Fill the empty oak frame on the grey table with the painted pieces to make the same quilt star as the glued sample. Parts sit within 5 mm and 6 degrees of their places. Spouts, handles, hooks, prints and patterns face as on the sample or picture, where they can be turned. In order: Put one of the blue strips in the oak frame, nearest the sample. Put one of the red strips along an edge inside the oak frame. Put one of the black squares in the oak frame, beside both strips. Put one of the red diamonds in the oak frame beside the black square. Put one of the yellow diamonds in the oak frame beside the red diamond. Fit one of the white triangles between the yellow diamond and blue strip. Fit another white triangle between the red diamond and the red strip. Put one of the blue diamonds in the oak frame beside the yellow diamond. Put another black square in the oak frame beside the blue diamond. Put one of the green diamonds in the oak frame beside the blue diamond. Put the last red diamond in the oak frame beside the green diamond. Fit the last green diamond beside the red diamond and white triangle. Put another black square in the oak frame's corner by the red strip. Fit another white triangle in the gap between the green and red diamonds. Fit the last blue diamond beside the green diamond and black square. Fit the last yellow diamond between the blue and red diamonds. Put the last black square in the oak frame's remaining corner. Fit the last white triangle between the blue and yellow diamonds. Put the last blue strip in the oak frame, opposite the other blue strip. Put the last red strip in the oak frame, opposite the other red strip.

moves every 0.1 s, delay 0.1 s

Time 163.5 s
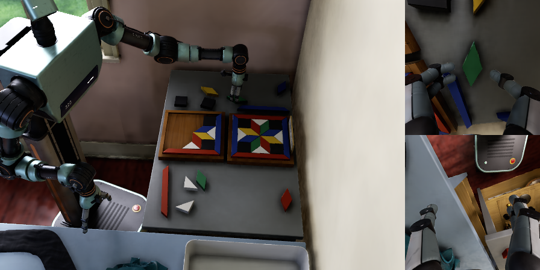C548 R400835452500600500539500592126t500425646i512574647m488574647e328793480 L540837610500600500532500595060t500539638i512462639m488462639e461769607

hold
hold
L499498499
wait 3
L499510500500501500500t500496495i500505493m500505493
L500520500500502500500t500495493
L500520500500502500500i500505493m500504493
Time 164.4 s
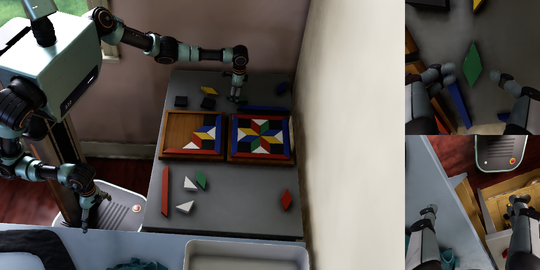C548 R400835452500600500539500592126t500425646i512574647m488574647e328793480 L540841610500600500533500594052t500536634i512466634m488466634e462769605

L500511499i500504496m500504496
L499505500t500499498i500504498m500504498
L498501500t500499498i500504499m500504499
Lt500498499i500505500m500505500
